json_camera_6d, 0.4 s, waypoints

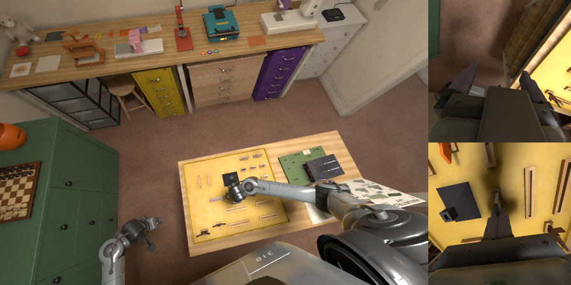R 108 308 922, 0 36 93, 20 91 -35, 5. L -308 415 797, 0 36 93, 89 -42 16, 93. Base. Head -23 69. Camera 1051, 0 -36 -93
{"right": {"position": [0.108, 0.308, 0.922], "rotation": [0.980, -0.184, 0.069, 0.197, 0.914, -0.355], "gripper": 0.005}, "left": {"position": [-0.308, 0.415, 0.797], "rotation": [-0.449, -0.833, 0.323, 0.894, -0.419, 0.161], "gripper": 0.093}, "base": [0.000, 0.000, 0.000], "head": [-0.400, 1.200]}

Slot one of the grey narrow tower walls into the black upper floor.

{"right": {"position": [0.155, 0.274, 0.869], "rotation": [0.964, -0.250, 0.095, 0.267, 0.899, -0.347], "gripper": 0.000}, "left": {"position": [-0.308, 0.415, 0.797], "rotation": [-0.448, -0.833, 0.324, 0.894, -0.419, 0.161], "gripper": 0.093}, "base": [0.000, 0.000, 0.000], "head": [-0.399, 1.200]}
